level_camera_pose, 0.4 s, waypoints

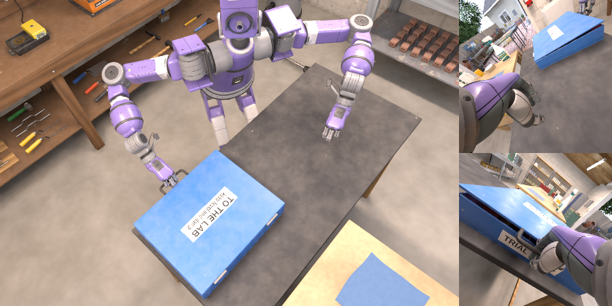R -304 1233 677, 13 98 -12, 72 -17 -67, 0, tips 16 43 123, 24 54 125, 6 49 124, -10 41 58. L 339 1134 829, 0 100 0, 47 0 88, 26, tips 15 -26 125, 24 -68 125, 6 -67 126, -10 -40 66. Base. Camera 1300, -5 83 55, 100 6 0
R424808419513598488572483433000t500500500i500500500m500500500r500500500 L585784457500600500547500588026t500500500i500500500m500500500r500500500 B500500500

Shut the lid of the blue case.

R424815419511599490573485433000t499499500m500502500r500500502 L585784457500600500546500589026i501500500r500500501
